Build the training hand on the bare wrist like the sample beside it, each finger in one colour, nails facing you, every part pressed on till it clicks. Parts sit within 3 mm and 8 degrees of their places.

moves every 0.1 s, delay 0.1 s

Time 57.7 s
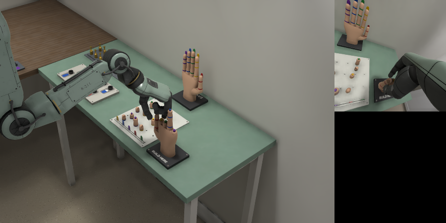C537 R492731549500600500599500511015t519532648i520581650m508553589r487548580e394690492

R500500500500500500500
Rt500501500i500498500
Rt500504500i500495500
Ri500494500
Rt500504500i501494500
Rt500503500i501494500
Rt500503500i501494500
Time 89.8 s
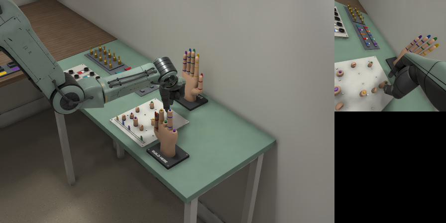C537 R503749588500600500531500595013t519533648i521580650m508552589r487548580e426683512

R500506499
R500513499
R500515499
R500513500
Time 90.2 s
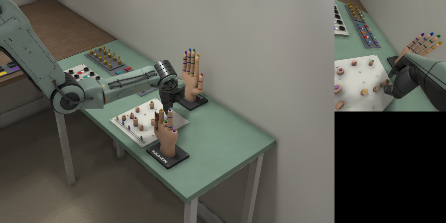C537 R503753587500600500530500595013t519533648i521580650m508552589r487548580e426683512

R500508500
hold
hold
hold
hold
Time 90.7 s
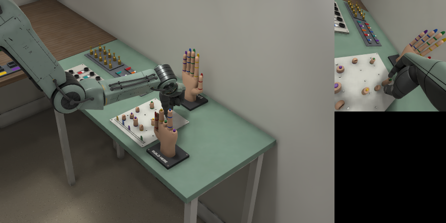C537 R503755587500600500530500595013t519533648i521580650m508552589r487548580e427683512

Rt500503500i500496500
hold
Ri500496500
Rt500503500i500496500
Ri500496500
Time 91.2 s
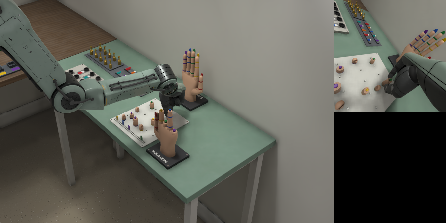C537 R503755587500600500531500595007t519537648i521575650m508552589r487548580e427683512

Rt500503500i500496500
Ri500496500
Rt500499500i500499500
Rt501504499i501495498m500500499r500501499
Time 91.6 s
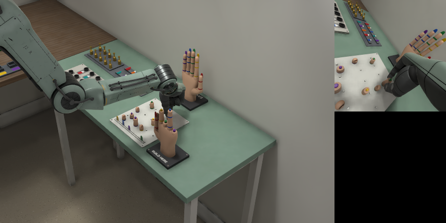C537 R503755587500600500531500595005t519538648i521572650m508552589r487548580e427683512

Rt502511497i502490496m500500496r500500497
Rt502515496i502487496r500500496
R500499500m500500496
R500496500m500500496r500500497
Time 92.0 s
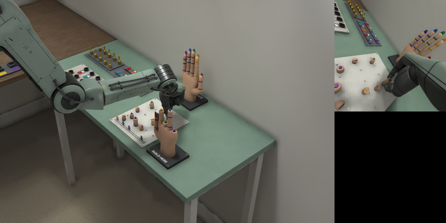C537 R503755587500600500530500595002t520540648i521570650m508552585r487548576e427683512

R499491498i502487495m500500496r500500497
R499484492500501500500m500500496r500500497
R499478484m500500496r500501497
R498470477500501500500i502488496m500500496r500501497
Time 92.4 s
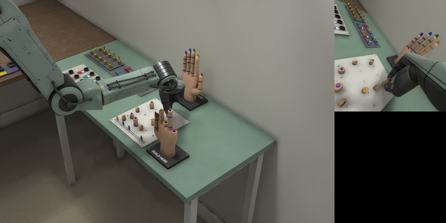C537 R502749584500600500531500595003t520539648i522570649m508553580r487549572e424684509

R498463472500502500500
R498460469500502500500m500501498r500501497
R498460469
R499460470500501501500
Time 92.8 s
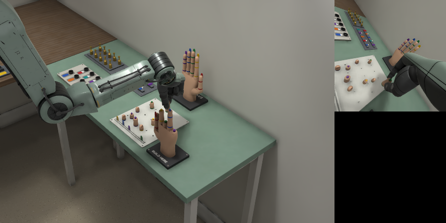C537 R501732571501600501534498594003t520539648i522570650m508554577r486550568e419686503

R499460470500502501500m500501499r500502499
R499460469500502501500
R498460469500502501500
R498462467
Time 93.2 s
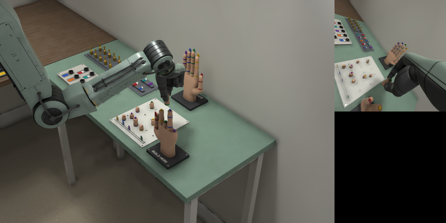C537 R501714558501600503537497593003t520539648i522570650m509555576r486552567e418687500

R498468464499501500500
R498485465500502500500
R498504469500502501500
R499519479
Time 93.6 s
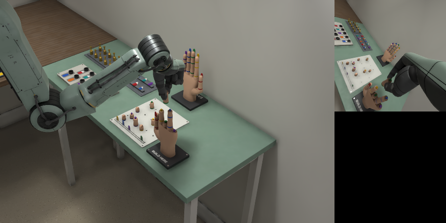C537 R500706544502600503539497592003t520540648i522570650m509555576r486552567e417687497

R500528490499501501500
R500528497
R500522500500501500500
R499512500
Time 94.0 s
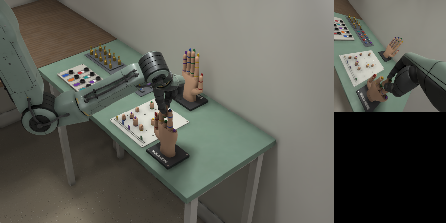C537 R500718540500600503540497592003t520540648i522570650m509555576r486552567e412689495

R499504499
hold
hold
hold
R502500501499500501500
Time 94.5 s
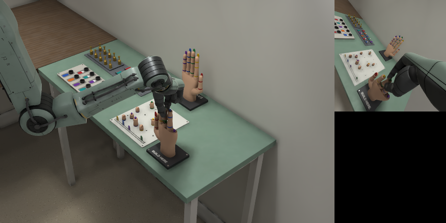C537 R500719540500600503540497591003t520540648i522570650m509555576r486552567e411689494

R504501501498500501500
R503503501498500501500
R500505501
R499505500
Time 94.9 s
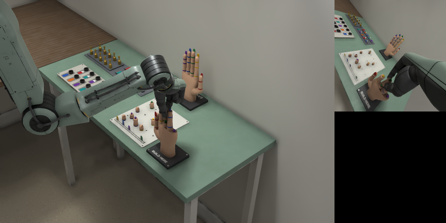C537 R501720540499600501540500591003t520540648i522570650m509555576r486552567e413688495

R500504500
R500503500
R500503500
hold
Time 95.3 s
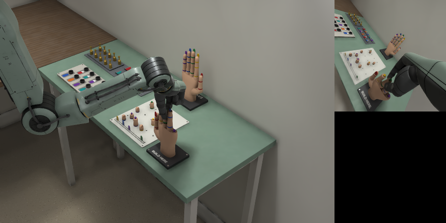C537 R500722540499600501540500591003t520540648i522570650m509555576r486552567e412688495

hold
R500502500t502517495i503485495
R500504500t503523492i504479492
R500507500
